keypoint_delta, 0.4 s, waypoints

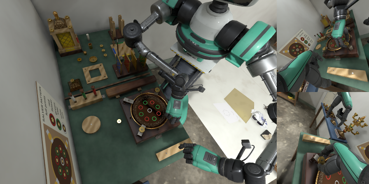R 237 705 264, 0 100 1, -13 1 -99, 21, tips 15 29 124, 24 65 126, 6 65 125, -10 40 63, -21 39 57. L 263 627 74, -16 98 9, 84 18 -51, 48, tips 15 -4 125, 15 -89 125, 6 -44 74, -9 -40 66, -21 -39 59. Base. Camera 805, 7 86 50, 100 -8 0

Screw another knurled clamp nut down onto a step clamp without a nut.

R501499500502501484498501517t503530488i497481494m500485494r500500496l501501497 L500500500496499503504501498t500500500i500500500m500500500r500500500l500500501 B500500500
